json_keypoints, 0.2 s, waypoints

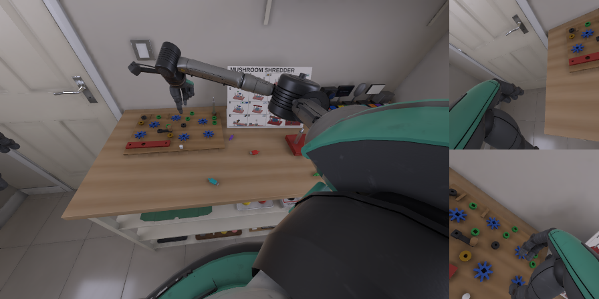R 605 -239 198, 0 0 -100, 84 -55 -1, 46, tips 15 16 124, 24 77 125, 6 77 125, -10 40 66, -21 39 60. L 486 189 279, 0 0 -100, -100 0 0, 96, tips 15 12 123, 21 -106 124, 4 -106 125, -13 -107 122, -28 -104 102. Base. Head -37 46. Camera 79 -48 527, 53 -42 -74, -60 -80 2
{"right": {"points": [605.3, -239.3, 318.2, 577.0, -220.7, 198.4, 632.4, -257.0, 198.0], "thumb": [15.4, 15.9, 124.5], "index": [23.5, 76.9, 125.4], "middle": [5.9, 77.4, 125.3], "ring": [-9.7, 40.1, 65.6], "little": [-21.1, 38.5, 59.8]}, "left": {"points": [486.3, 189.2, 399.0, 428.3, 189.2, 279.0, 544.3, 189.2, 279.0], "thumb": [15.0, 12.0, 123.1], "index": [21.1, -105.6, 124.2], "middle": [4.0, -106.2, 125.3], "ring": [-12.6, -106.9, 121.5], "little": [-28.1, -104.4, 102.2]}, "base": [0.0, 0.0, 0.000], "head": [-0.647, 0.802]}

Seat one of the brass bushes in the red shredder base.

{"right": {"points": [608.7, -254.7, 276.0, 586.2, -228.7, 156.3, 630.0, -278.8, 155.7], "thumb": [15.5, 15.2, 124.0], "index": [23.5, 77.0, 125.3], "middle": [5.9, 77.6, 125.4], "ring": [-9.8, 40.4, 66.3], "little": [-21.5, 38.5, 59.2]}, "left": {"points": [485.9, 188.8, 398.9, 427.9, 188.8, 278.9, 543.9, 188.8, 278.9]}, "base": [0.3, -0.1, 0.000], "head": [-0.649, 0.800]}
